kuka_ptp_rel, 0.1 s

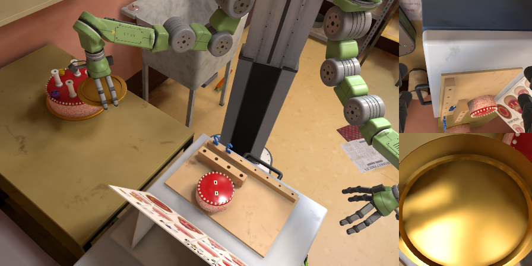R joints 47 16 81 16 119 149 -153, 424 -567 198, 0 1 -100, -72 -69 0, 126, tips 18 -90 137, 18 89 136, -18 90 136, -18 -89 136. L joints 32 27 41 34 156 147 -96, 577 344 115, 10 -58 -81, 95 -19 25, 126, tips 19 74 146, 18 -74 146, -18 -74 146, -18 74 146. Torso joints 755. Base. Camera 1152 -87 990, -63 -9 -77, -26 96 10

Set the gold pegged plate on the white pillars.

R: PTP_REL {A1 2.46, A2 3.45, A3 -3.60, A4 -0.38, A5 0.88, A6 -1.09, A7 0.46}
